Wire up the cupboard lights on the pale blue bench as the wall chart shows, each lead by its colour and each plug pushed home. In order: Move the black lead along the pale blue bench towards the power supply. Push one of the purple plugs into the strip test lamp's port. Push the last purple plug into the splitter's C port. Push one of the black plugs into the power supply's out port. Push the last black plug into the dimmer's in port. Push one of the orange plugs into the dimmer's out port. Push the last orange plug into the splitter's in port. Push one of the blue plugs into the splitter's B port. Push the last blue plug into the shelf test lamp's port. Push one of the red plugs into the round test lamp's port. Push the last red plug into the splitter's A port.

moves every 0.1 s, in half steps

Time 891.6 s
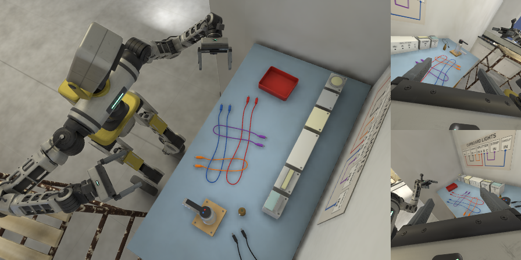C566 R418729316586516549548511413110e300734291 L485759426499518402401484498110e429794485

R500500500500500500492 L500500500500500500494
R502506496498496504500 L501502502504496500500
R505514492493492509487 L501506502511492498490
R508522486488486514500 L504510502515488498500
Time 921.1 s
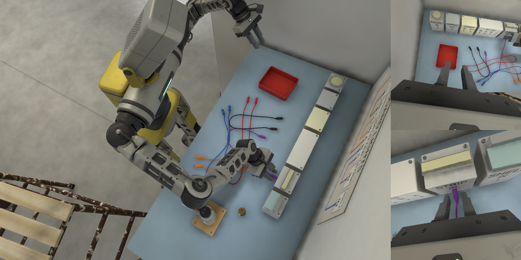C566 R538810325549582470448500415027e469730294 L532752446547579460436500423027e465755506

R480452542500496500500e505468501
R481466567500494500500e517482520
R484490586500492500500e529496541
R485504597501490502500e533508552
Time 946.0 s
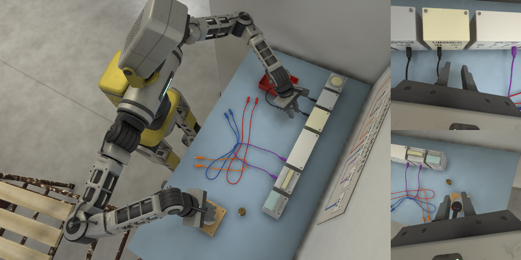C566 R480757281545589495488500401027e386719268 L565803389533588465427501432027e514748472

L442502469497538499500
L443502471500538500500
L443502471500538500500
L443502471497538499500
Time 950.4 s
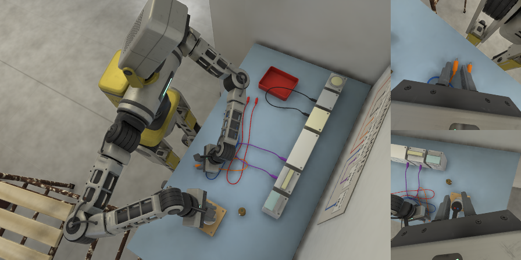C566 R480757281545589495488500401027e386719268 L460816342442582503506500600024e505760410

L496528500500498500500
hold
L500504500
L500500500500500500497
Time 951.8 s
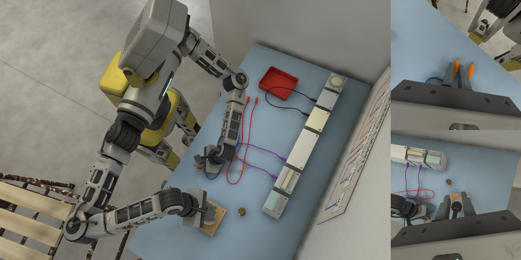C566 R480757281545589495488500401027e386719268 L460818341442582502504500600011e506761411

L538428494500474500500
L542426492500468500500
L539432491500464500500
L538434489500462500500
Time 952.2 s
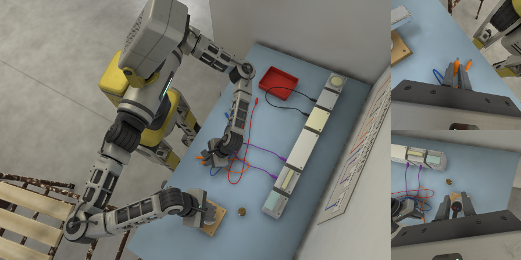C566 R480757281545589495488500401027e386719268 L469802340444582489481500598011e513755417

L541436490500462500500
L541438490501464502500
L543440491501464502500
L548442488500464500500
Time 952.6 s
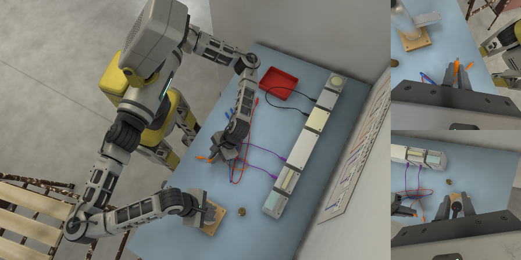C566 R480757281545589495488500401027e386719268 L478788338448582474455499589011e518749423

L552448486500462500500
L555452486500462500500
L559456486500462500500
L564460486500464500500
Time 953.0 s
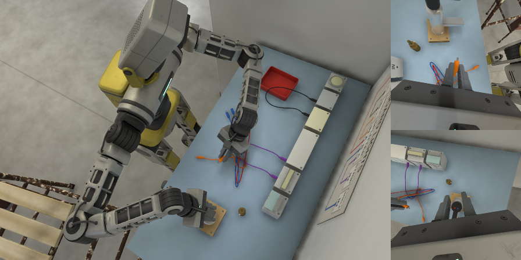C566 R480757281545589495488500401027e386719268 L490778335458582461432499573011e521744427

L567464484499464498500
L567472488499462498500
L565480496500462500500
L563488505500462500500
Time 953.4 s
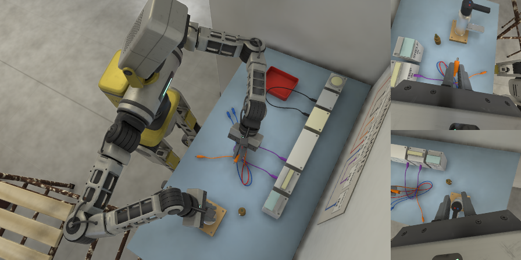C566 R480757281545589495488500401027e386719268 L504771333470582451414500552011e523740431

L563496512500464500500
L560504523500464500500
L558514531500462500500
L556522539500462500500
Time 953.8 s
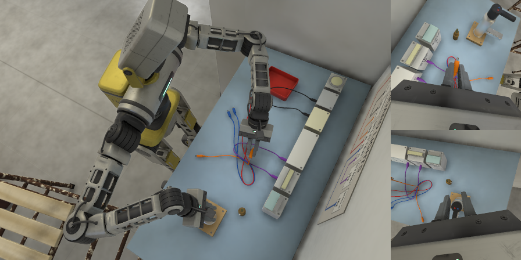C566 R480757281545589495488500401027e386719268 L515771336483582445404500530011e524739439

L554528545500464500500
L553530547502464499500
L554530549502462499500
L554530549500462500500
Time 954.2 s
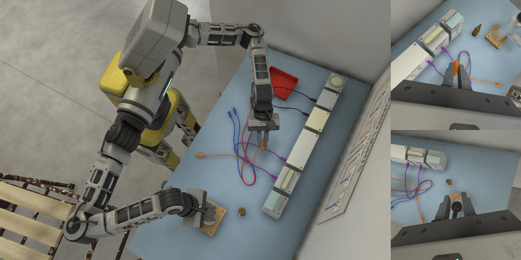C566 R480757281545589495488500401027e386719268 L528778347501582443400500499011e523741450

L554530549500462500500
L553530550500464500500
L550532549500464500500
L551534551500462500500
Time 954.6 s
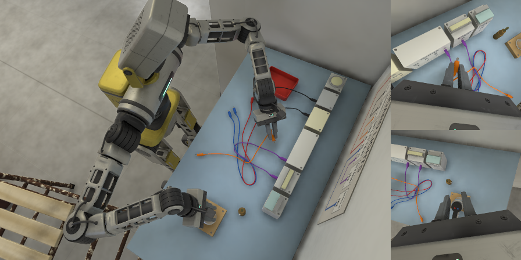C566 R480757281545589495488500401027e386719268 L540785357516582445404499472011e520744459

L548534550502462499500
L547538551502462499500
L545540553500462500500
L543540554500464500500
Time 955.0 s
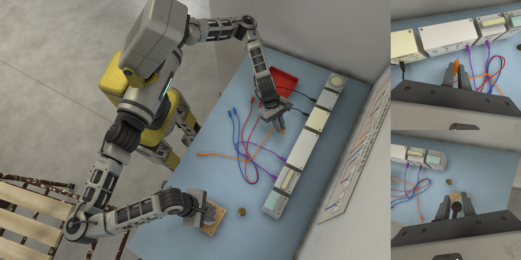C566 R480757281545589495488500401027e386719268 L548791367529582451414500449011e517747466

L540542553502464499500
L539544554502462499500
L540544553499462498500
L547546551499464498500e490512511
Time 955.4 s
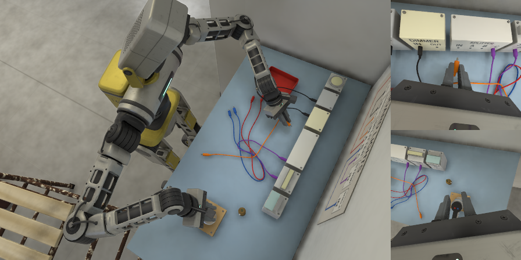C566 R480757281545589495488500401027e386719268 L558802380543582462434500425011e513751470

L550546545500468500500
L545536529500478500500
L533524513500488500500
L518512503
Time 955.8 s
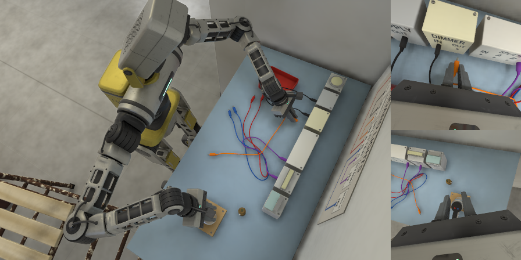C566 R480757281545589495488500401027e386720268 L567809387549582469448500415011e513753469

hold
L500500500
hold
L502500499
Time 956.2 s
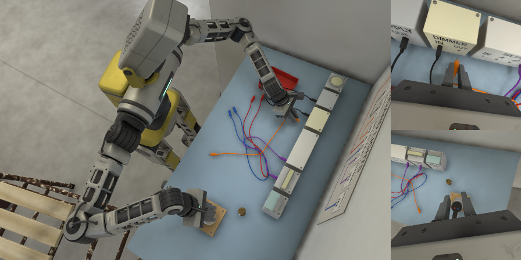C566 R480757281545589495488500401027e386720268 L568810387549582470448500415011e513753469

L509506495
L514512489
L518510487502500499500
L519504489
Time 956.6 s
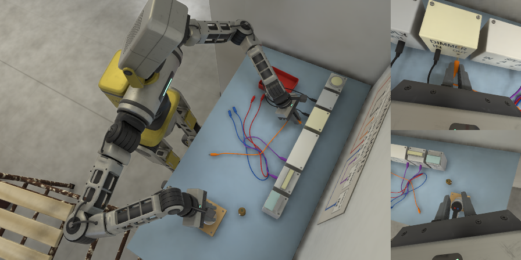C566 R480757281545589495488500401027e386720268 L571812384549582470448500415011e514754466

L519502489
L517500490
L517498490499500498500
L519494489498500497500
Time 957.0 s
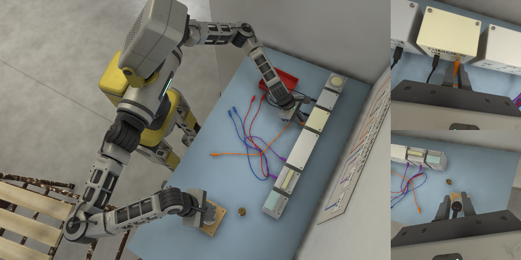C566 R480757281545589495488500401027e386720268 L574812383549582470448501415011e515754462

L522492487497500495500
L524490486
L522490487496500493500
hold
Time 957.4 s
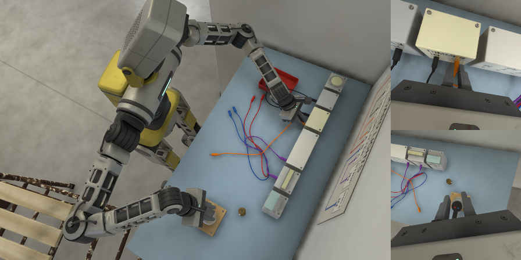C566 R480756281545589495488500401027e386720268 L575812382549582471448501415011e515754461

L517492493497500495500
L510494497
L502498499498500497500
L497500502499500498500
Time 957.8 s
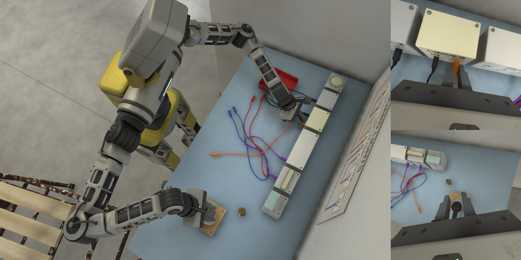C566 R480757281545589495488500401027e386720268 L575812382550582470448501415011e515754462

L497500502500500500500
L497500502
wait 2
L497500502499500503516
hold
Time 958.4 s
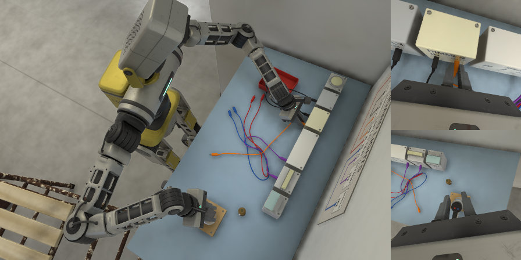C566 R480757281545589495488500401027e386720268 L575812382550582470448501415011e515754462

L497500502500500500500
hold
L495494503
L489480509
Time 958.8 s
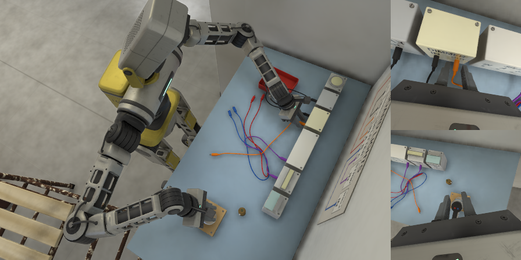C566 R480757281545589495488500401027e386720268 L574812383549582470448500415027e514754463

L476466507500506500500
L462454499501516502500
L455460491501526502500
L456478484501534502500
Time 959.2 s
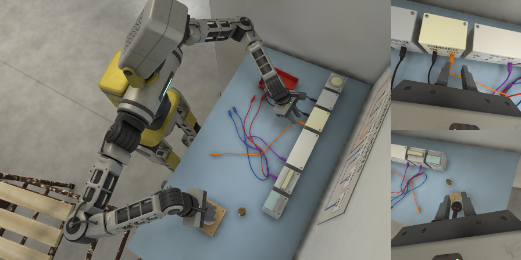C566 R480757281545589495488500401027e386720268 L567803383546582465439500421027e514751468

L457496481501538502500
L457500479501538502500e502486511
L456502480501536502500
L457502481501536502500
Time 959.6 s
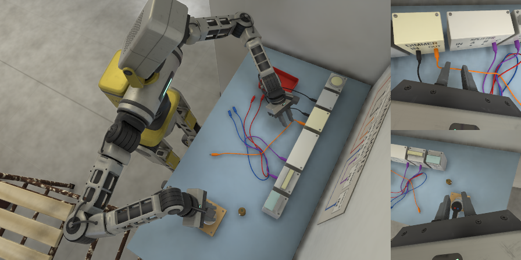C566 R480757281545589495488500401027e386719268 L559803379535583456422500437027e514748471

L455502482501538502500
L455500482503538501500
L457500481503538501500
L456502480501538502500
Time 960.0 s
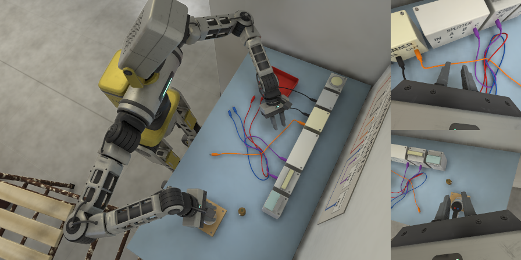C566 R480757281545589495488500401027e386719268 L548803375520584449407500464027e515747471

L455502482501536502500
L455502482501536502500
L455500482502538499500
L456502484502538499500
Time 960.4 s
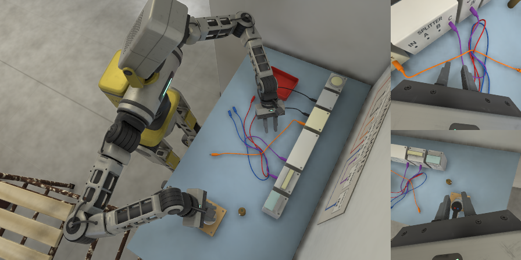C566 R480757281545589495488500401027e386719268 L539803371505584446400500491027e515747469

L454502485503538501500
L454502485503536501500
L456500484503536501500
L456500484500538500500
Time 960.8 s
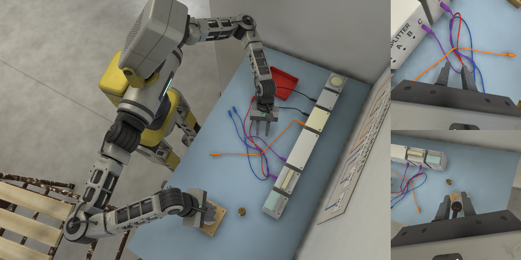C566 R480757281545589495488500401027e386719268 L529804368491585449402500518027e517747466

L457500486500538500500
L455502487503536501500
L457502486502536499500e511496471
L457502486502536499500
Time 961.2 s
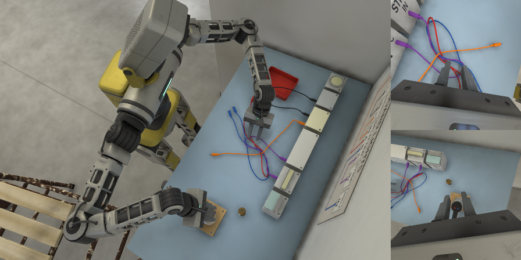C566 R480757281545589495488500401027e386719268 L519804365477586454410500544027e518748461

L458500488502538499500
L455502487502538499500
L456502489502536499500
L458502488502536499500
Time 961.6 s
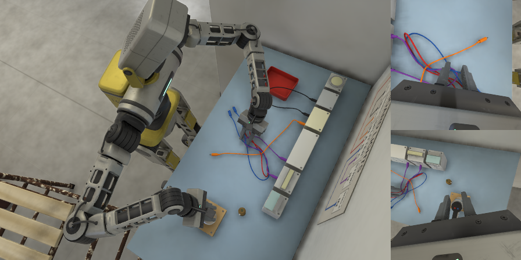C566 R480757281545589495488500401027e386719268 L510804362466586463426500567027e520748454

L458500488502538499500
L458500488502538499500
L458500488502536499500
L458502488502536499500
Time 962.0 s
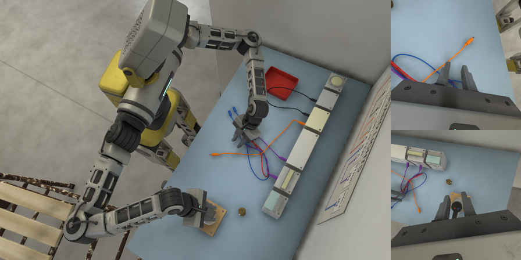C566 R480757281545589495488500401027e386719268 L501804360458587474447500585027e520749446

L458502488502536499500
L459502489500536500500
L459500489499538498500
L461500488501538497500
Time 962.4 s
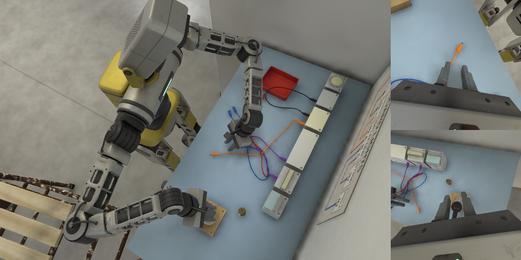C566 R480757281545589495488500401027e386719268 L492805357454588487472500596027e520749436

L461502488501536497500
L461506488501536497500
L463512489499532498500
L473516490500524500500
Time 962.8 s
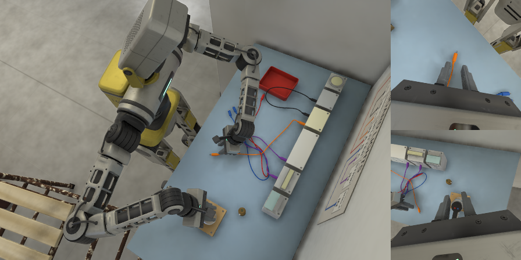C566 R480757281545589495488500401027e386719268 L485806355453588498495500600027e518749426

L483514494500516500500
L493508500
L498502501
hold
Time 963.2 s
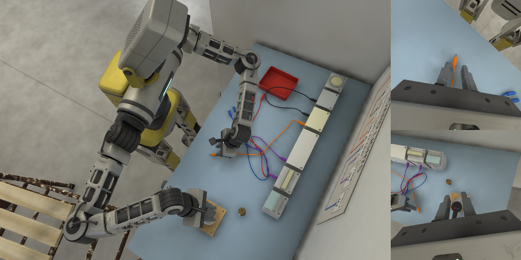C566 R480757281545589495488500401027e386719268 L482808354454589503505500600027e517750424

hold
hold
hold
L502500499
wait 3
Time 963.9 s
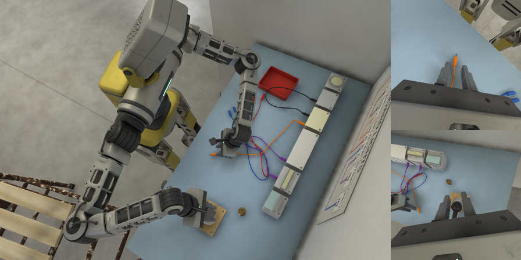C566 R480757281545589495488500401027e386720268 L482808354453588502505500600027e517750424

L493514500
L487530498500498500497
L483544498501498502500
L484548500
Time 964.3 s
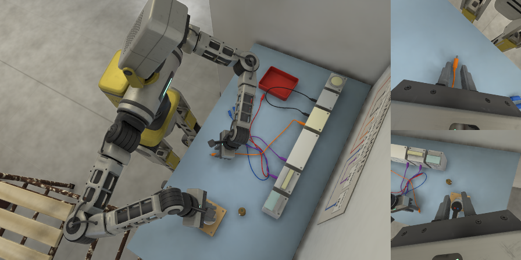C566 R480757281545589495488500401027e386720268 L480813354453588502504500600024e516753423

L487540501
L493528500
hold
L500504500
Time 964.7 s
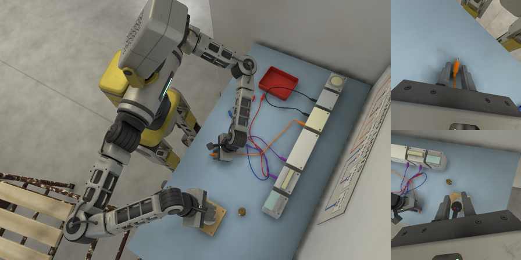C566 R480757281545589495488500401027e386720268 L478820354453588502504499600024e514756422

hold
L500500500500500500497
hold
L500500500500500500478
hold
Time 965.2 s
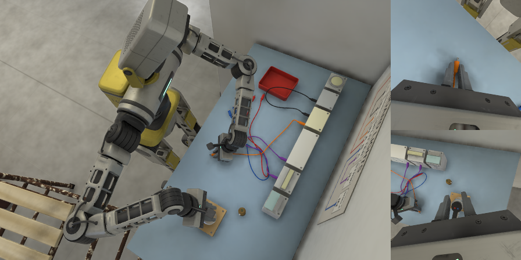C566 R480757281545589495488500401027e386719268 L478820354453588502504500600011e514756422

hold
hold
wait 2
L507486500500494500500
L516470500500488500500
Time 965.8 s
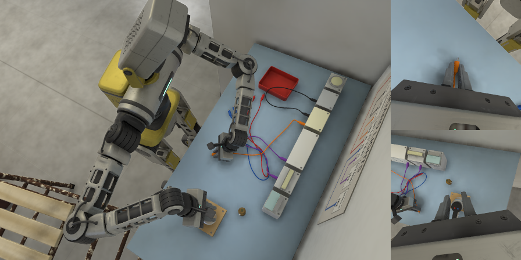C566 R480757281545589495488500401027e386720268 L479818354453588501501500600011e514756423

L528456500500480500500
L535452500500470500500
L537456499500464500500
L534466499500462500500
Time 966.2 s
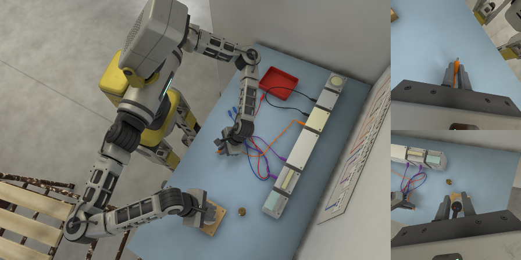C566 R480757281545589495488500401027e386720268 L485809354454588492482500598011e518752429

L532474500500462500500
L534476499500462500500
L534476499500462500500
L534476499500462500500
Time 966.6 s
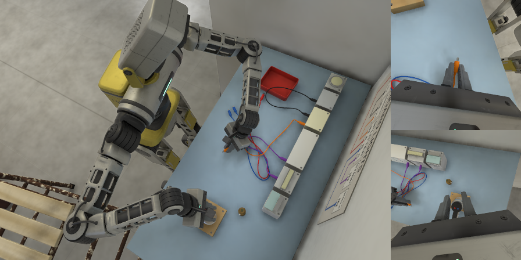C566 R480757281545589495488500401027e386720268 L493803353459588478452500588011e520749437

L535478500500462500500
L533478501500462500500
L534480503500462500500
L537484504500462500500
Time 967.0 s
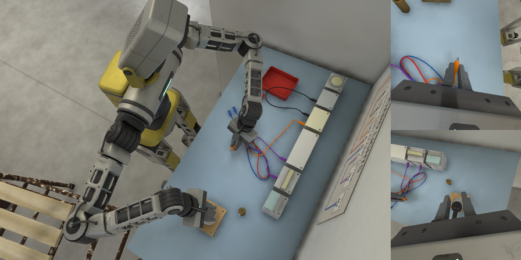C566 R480757281545589495488500401027e386720268 L500799354466588467430500571011e521747443

L538488505500462500500
L540488504500462500500
L538490505500462500500
L539494507500462500500
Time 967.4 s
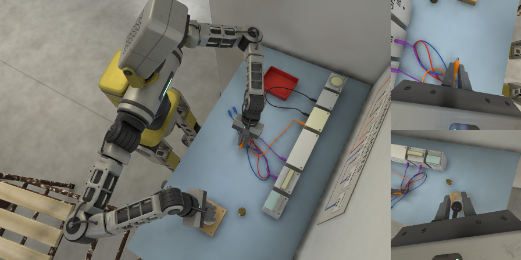C566 R480757281545589495488500401027e386720268 L509796355477588459412500548011e521746449

L541496511500462500500
L541498511500462500500
L542500512500460500500
L540502513500462500500
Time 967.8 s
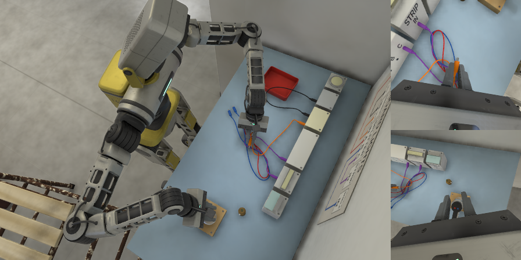C566 R480757281545589495488500401027e386720268 L518796358489588454402499521011e521745454

L543502514499462498500
L542502512499462498500
L543502514500462500500e499494514
L541504515500462500500
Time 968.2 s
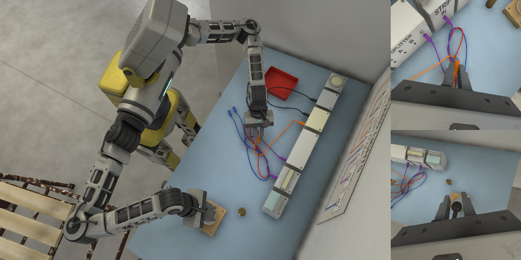C566 R480757281545589495488500401027e386720268 L527797360503588453400500494011e520745458

L544504516502462499500
L541504515502462499500
L541504515500460500500
L539506519500460500500
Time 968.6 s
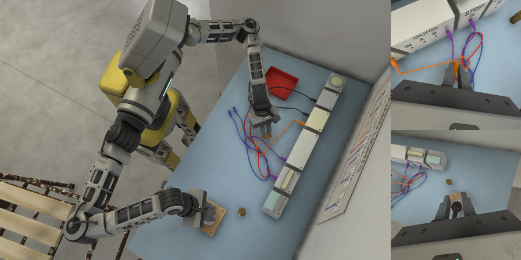C566 R480757281545589495488500401027e386720268 L536798364516588456406500465011e519745460

L537510520500462500500
L536514521500462500500
L534516522500462500500
L530520524500462500500
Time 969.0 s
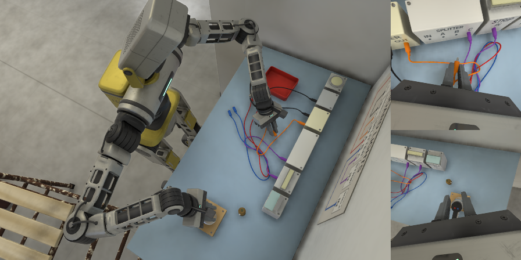C566 R480757281545589495488500401027e386720268 L543801368528588462420499441011e518747461

L529522525502462499500
L529524525502462499500
L535528524500462500500
L542532520500464500500
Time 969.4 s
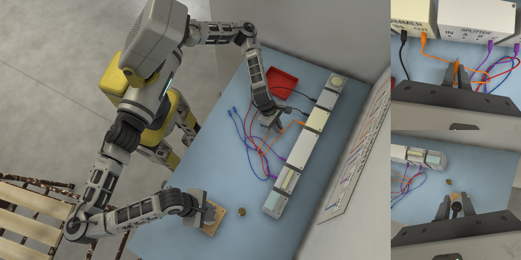C566 R480757281545589495488500401027e386720268 L549805373536588470437500423011e517751460

L540528513500474500500
L535520507499484498500
L520510502499492498500
hold
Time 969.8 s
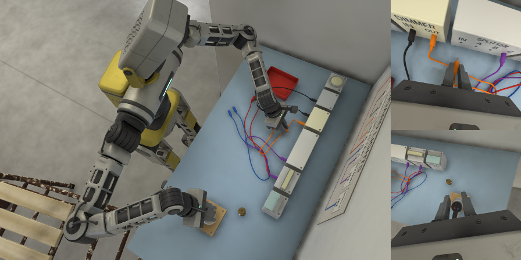C566 R480757281545589495488500401027e386720268 L556810375540588475449500414011e517753458

hold
hold
L512506493
L526510485
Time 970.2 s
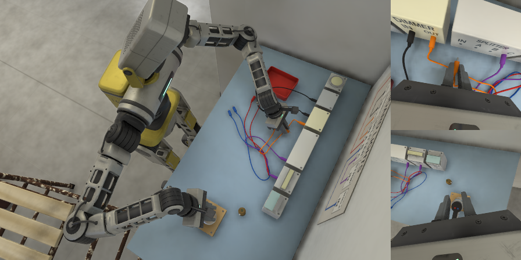C566 R480757281545589495488500401027e386720268 L557811374540588475448500414011e517753457

L534510480503502501500
L536508479
L529506483
L522502487
